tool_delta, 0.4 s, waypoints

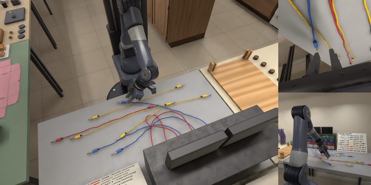R -112 809 530, -56 82 -10, 16 -1 -99, 27. Base. Camera 886, -5 82 58, 100 6 0

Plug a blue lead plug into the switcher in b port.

R497476529517499524499 B500500500
